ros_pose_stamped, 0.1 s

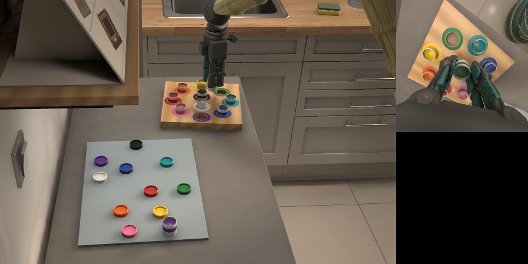R 502 -752 967, 0 0 -100, 0 100 0, 32. Camera 1083 715 1833, -28 -78 -56, -95 32 3
pose: {position: {x: 0.5016, y: -0.7516, z: 0.9671}, orientation: {x: 0.001, y: 1.000, z: 0.000, w: 0.001}}
gripper: {position: 0.0321}

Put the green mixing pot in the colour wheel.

pose: {position: {x: 0.4712, y: -0.7772, z: 0.9653}, orientation: {x: 0.001, y: 1.000, z: -0.003, w: -0.002}}
gripper: {position: 0.0004}
